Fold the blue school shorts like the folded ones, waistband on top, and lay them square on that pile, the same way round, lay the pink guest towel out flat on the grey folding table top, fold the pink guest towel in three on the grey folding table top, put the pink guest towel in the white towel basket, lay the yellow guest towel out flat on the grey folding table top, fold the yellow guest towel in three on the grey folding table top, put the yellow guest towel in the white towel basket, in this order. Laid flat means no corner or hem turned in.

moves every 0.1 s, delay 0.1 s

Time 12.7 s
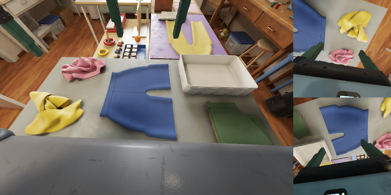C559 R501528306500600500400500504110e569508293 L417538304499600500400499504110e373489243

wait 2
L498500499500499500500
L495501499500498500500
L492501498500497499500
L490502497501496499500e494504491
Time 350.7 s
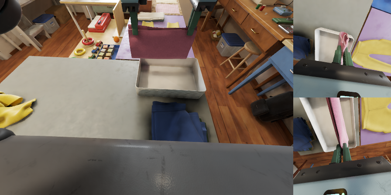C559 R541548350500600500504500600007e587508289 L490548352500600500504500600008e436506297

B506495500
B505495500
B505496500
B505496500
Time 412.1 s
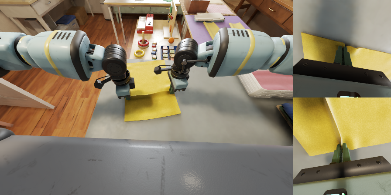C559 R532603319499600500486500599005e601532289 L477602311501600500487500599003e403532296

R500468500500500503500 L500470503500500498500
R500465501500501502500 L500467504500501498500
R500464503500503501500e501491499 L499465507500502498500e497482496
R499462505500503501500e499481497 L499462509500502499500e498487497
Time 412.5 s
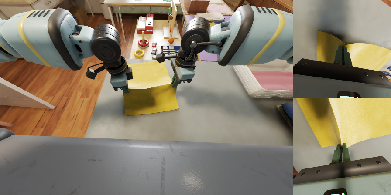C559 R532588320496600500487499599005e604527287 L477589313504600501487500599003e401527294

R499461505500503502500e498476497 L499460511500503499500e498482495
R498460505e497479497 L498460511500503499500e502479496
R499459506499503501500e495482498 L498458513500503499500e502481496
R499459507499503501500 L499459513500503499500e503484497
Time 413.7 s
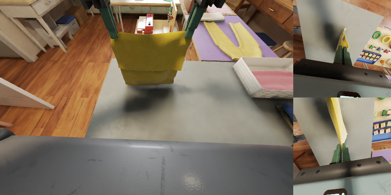C559 R531538328492600500501500600005e596504284 L476538328508600500500500600003e407506291

R499476505501502500500 L500476509501502499500e509488498
R499486503 L499487505
R500495501500501500500
hold
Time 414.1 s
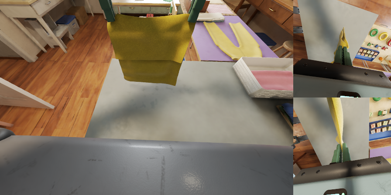C559 R531530329492600501503500600005e593500284 L476530331509600500502499600003e411502290

hold
hold
hold
hold
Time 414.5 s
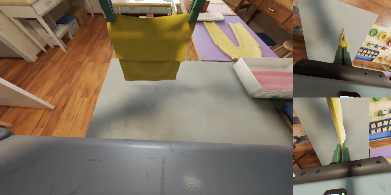C559 R531530329491600500503500600005e593500284 L476530331509600500502499600003e411502290

B498498500
B494494500
L501499499 B489490500
B485486500
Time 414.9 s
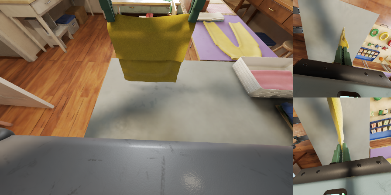C559 R531530329492600500503500600005e593500284 L476530331509600500502500600003e410502290

B481482500
B477478501
B473474501
B470471501
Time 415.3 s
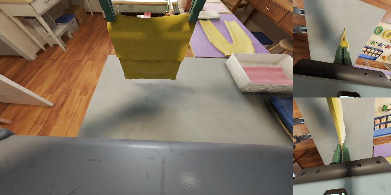C559 R531530329492600500503500600005e592500285 L476530331509600500502500600003e410502292

B467469500
B465467500
B463465501
B462464501
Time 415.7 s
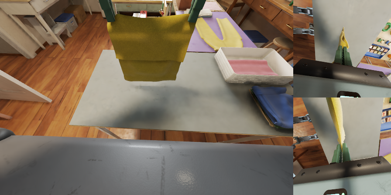C559 R531530329492600500503500600005e591500286 L476530331509600500502500600003e409502292

B461463501
B460462501
B460462501
B460462500
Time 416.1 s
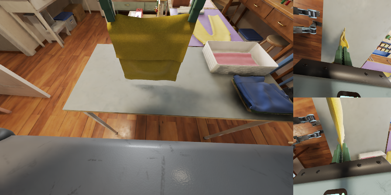C559 R531530329491600500503500600005e591500286 L476530331509600500502499600003e409502293

B461463500
B463465501
B465467501
B467469501
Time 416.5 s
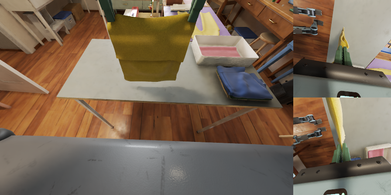C559 R531530329491600500503500600005e591500286 L476530331509600500502499600003e409502293

B470471501
B473474500
B476477500
B480481500
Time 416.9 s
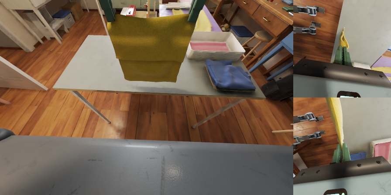C559 R531530329491600500503500600005e591500285 L476530331509600500502499600003e409502292

B483484501
B488488500
B492493500
hold
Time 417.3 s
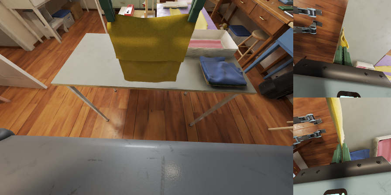C559 R531530329491600501503500600005e592500285 L476530331508600501502499600003e410502291

hold
hold
hold
hold
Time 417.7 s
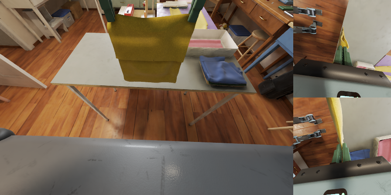C559 R531530329492600500503500600005e593500284 L476530331509600500502500600003e411502290

hold
hold
hold
hold
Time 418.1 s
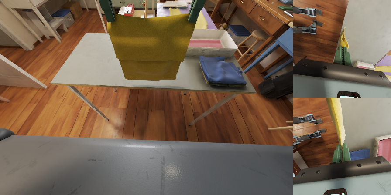C559 R531530329491600500503500600005e593500284 L476530331509600500502499600003e411502290

hold
hold
hold
hold
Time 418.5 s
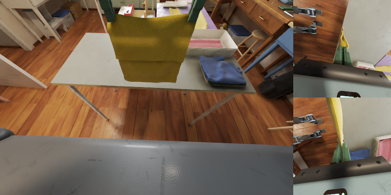C559 R531530329491600500503500600005e593500284 L476530331509600500502499600003e411502290

hold
hold
hold
hold
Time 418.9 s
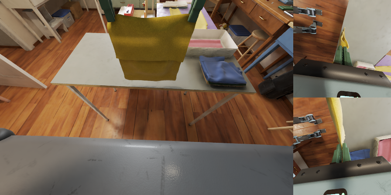C559 R531530329491600500503500600005e593500284 L476530331509600500502499600003e411502290

hold
hold
hold
hold
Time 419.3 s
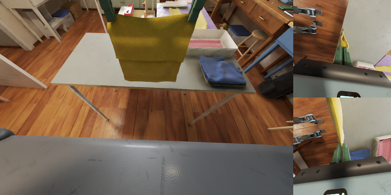C559 R531530329491600500503500600005e593500284 L476530331509600500502499600003e411502290

hold
hold
hold
hold
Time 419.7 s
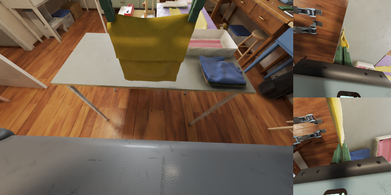C559 R531530329491600500503500600005e593500284 L476530331509600500502499600003e411502290

hold
hold
hold
hold
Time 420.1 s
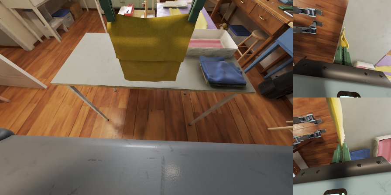C559 R531530329491600500503500600005e593500284 L476530331509600500502499600003e411502290

hold
hold
R501508501 L501508502500501500500
R502516503 L501517504
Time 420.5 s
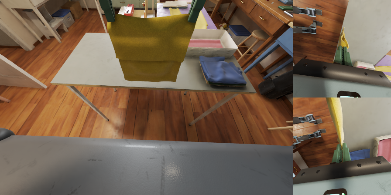C559 R531530329491600500503500600005e593500284 L476530331509600500502499600003e411502290

R503520507 L501520508499501500500
R502519511500501500500 L501518512
R501517518 L501517519500501500500
R501515523 L501516524
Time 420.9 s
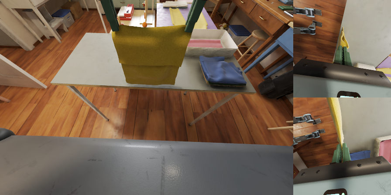C559 R532538333492600500504500600005e594504285 L476538335509600499503500600003e411506292

R501517527 L501517526
R501518527 L501518527501500500500e513508507
R501518527501500500500 L501519527502500500500e513506506
R501518526 L501518526
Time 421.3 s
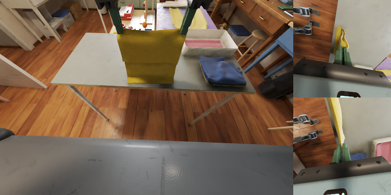C559 R532546345491600500504500600005e589508289 L477546347509600499504500600003e416510296

R501519525 L501519525502500500500
R501519524502500500500 L501519525
R501518524 L500519524
R501518523 L501518523502500500500
